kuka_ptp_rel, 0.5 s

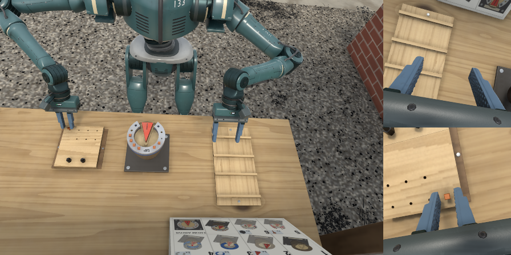R joints 51 83 -76 126 -129 57 54, 394 -349 56, 40 -1 -91, 0 -100 1, 22. L joints 64 55 -60 118 -125 86 56, 504 236 189, 52 0 -86, 1 -100 1, 70. Torso joints 439. Base. Camera 896 26 913, -51 11 -85, 3 99 11

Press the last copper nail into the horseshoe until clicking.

R: PTP_REL {A1 -0.40, A2 -0.26, A3 -0.20, A4 -0.37, A5 -0.51, A6 -0.38, A7 0.22}
R: GRIP(0.0)
